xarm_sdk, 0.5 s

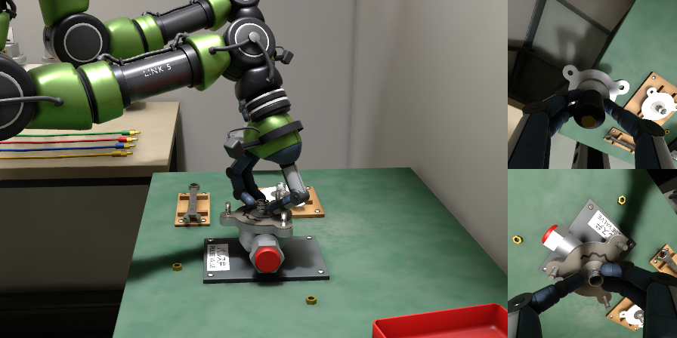R 439 -99 83, -10 10 -99, -69 71 14, 20, tips 0 -19 129, 12 18 130, -12 18 130. L 458 324 121, 0 1 -100, 42 -91 0, 26, tips 0 21 144, 12 -22 146, -12 -22 146. Base. Camera 366 -1021 457, 6 95 -32, 100 -6 0
right.set_servo_cartesian([439.1, -98.5, 83.3, 172.1, 0.0, -135.5])
right.set_gripper_position(136)
right.move_thumb(0.0, -19.0, 129.2)
right.move_index(11.5, 18.4, 130.4)
right.move_middle(-11.5, 18.1, 130.4)
left.set_servo_cartesian([457.5, 323.6, 121.4, -179.7, -0.2, 24.7])
left.set_gripper_position(176)
left.move_thumb(0.0, 21.3, 144.1)
left.move_index(11.5, -22.0, 146.3)
left.move_middle(-11.5, -21.9, 146.4)
base.move(0.0, 0.0, 0.0)

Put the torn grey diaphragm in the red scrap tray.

right.set_servo_cartesian([438.8, -98.7, 83.1, 172.1, 0.0, -135.5])
right.set_gripper_position(49)
right.move_thumb(0.0, -12.3, 128.8)
right.move_index(11.5, 10.5, 130.5)
right.move_middle(-11.5, 15.5, 130.9)
left.set_servo_cartesian([457.5, 323.6, 122.3, -179.7, -0.2, 24.7])
left.set_gripper_position(77)
left.move_thumb(0.0, -3.4, 133.0)
left.move_index(11.5, 2.0, 136.4)
left.move_middle(-11.5, 1.8, 137.4)
base.move(0.1, 0.0, 0.0)
